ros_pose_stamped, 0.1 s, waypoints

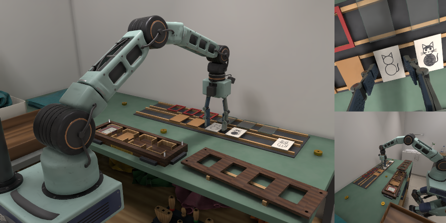R 670 -49 34, 0 0 -100, 0 -100 0, 64. Base. Camera -336 -601 512, 73 58 -35, 61 -79 -3
pose: {position: {x: 0.6700, y: -0.0487, z: 0.0342}, orientation: {x: 1.000, y: 0.001, z: -0.002, w: 0.001}}
gripper: {position: 0.0644}
base: {forward: 0.0000, left: 0.0000, turn_left: 0.000}

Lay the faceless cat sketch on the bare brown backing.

pose: {position: {x: 0.6710, y: -0.0492, z: 0.0347}, orientation: {x: 1.000, y: 0.000, z: -0.002, w: -0.001}}
gripper: {position: 0.0502}
base: {forward: -0.0001, left: 0.0003, turn_left: 0.000}
